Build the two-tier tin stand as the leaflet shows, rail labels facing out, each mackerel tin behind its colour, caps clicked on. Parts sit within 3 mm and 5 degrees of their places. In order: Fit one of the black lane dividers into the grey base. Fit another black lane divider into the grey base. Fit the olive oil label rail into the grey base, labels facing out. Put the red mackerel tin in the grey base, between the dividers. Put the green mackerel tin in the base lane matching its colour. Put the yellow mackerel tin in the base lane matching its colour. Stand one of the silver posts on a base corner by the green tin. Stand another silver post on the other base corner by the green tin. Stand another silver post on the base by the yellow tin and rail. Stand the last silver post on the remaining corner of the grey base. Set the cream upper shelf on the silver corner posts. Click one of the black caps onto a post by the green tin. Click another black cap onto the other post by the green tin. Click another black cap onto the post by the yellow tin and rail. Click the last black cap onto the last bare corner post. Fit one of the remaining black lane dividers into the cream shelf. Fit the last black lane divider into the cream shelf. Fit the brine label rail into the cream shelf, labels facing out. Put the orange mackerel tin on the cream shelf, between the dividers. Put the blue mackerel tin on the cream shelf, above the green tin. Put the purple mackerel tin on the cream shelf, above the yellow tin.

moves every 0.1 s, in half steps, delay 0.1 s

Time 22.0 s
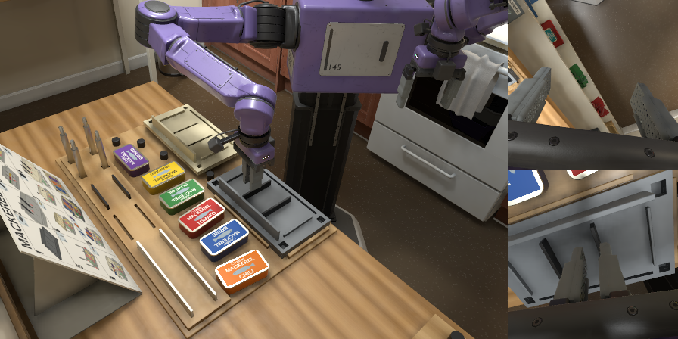C542 R504669427501600500450500587018e446601486 L600627452500600500600500505094e677567485

R419466378500604500508e526478463
R416482376500606500500e533478454
R416494376500606500500e541480444
R415506374499606503500e548486437
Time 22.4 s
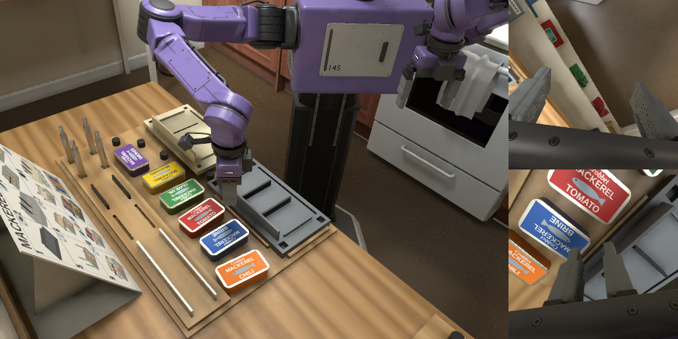C542 R491664408501600501503499600026e449597481 L600627452500600500600500505094e677567485

R415518374499606503500
R419538378499602503500
R426554388498594501500
R444564417497570502500
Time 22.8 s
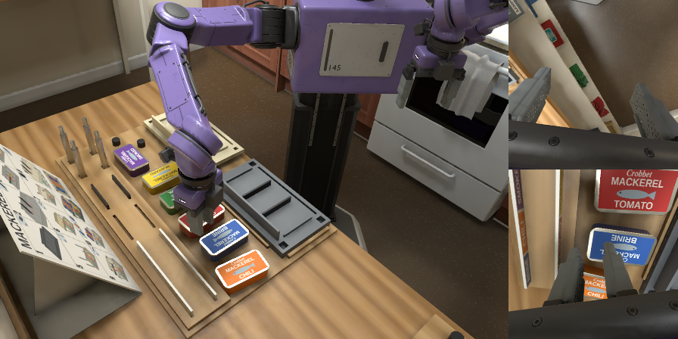C542 R478667389501600501556498583026e458596470 L600627452500600500600500505094e677567485

R464560447497546502500
R481544474
R492526491498510501500
hold
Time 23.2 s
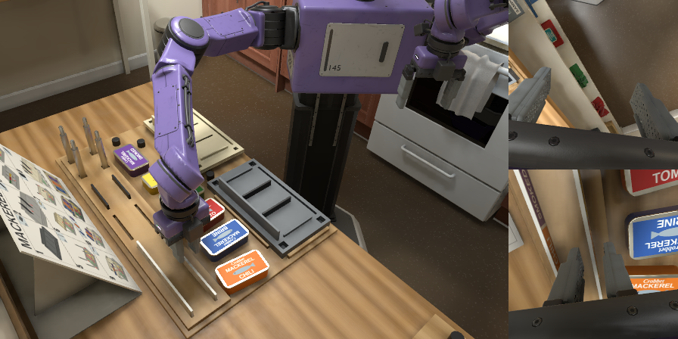C542 R472675380501600500576499565026e465600462 L600627452500600500600500505094e677567485

hold
hold
R500500500
R500502500
R500514500
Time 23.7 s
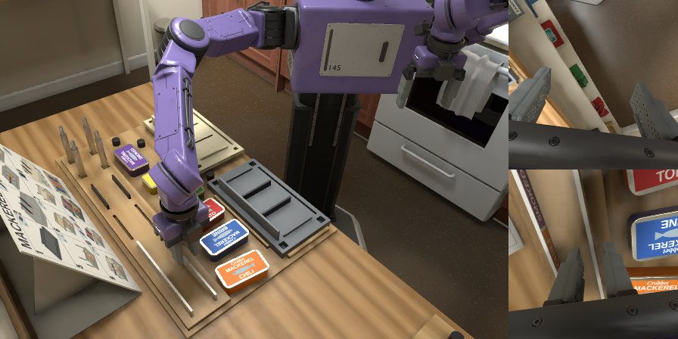C542 R472676380500600500576500565026e466601461 L600627452500600500600500505094e677567485

R500528500
R499540498
R499542498
R498532501
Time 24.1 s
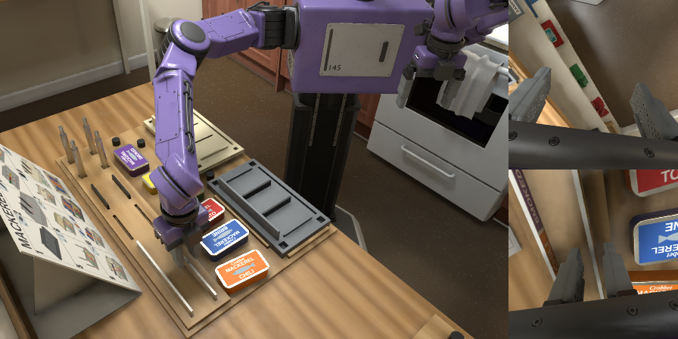C542 R471680380500600500576500565026e466602461 L600627452500600500600500505094e677567485

R500518500
hold
R500502500499500503474
hold
